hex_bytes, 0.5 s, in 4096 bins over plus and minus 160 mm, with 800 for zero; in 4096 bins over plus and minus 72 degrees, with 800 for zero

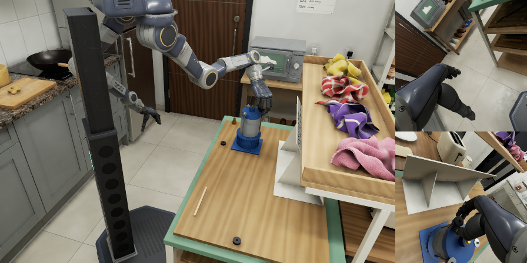R 314 625 1201, 0 100 -1, 44 -1 -90, 21, tips 13 28 125, 24 64 126, 7 65 126, -10 41 62, -21 39 56. L -251 858 1422, 0 100 0, -72 0 -70, 96, tips 15 12 123, 21 -106 124, 4 -106 125, -13 -107 122, -28 -104 102. Base. Camera 1655, 1 53 85, 100 -2 0

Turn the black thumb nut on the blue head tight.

7FE7FE8057FE8007EABD47D079A80C80A84880D803847813800800800800800800800800800800800800000800800800800800800800800800800800800800800800800800800
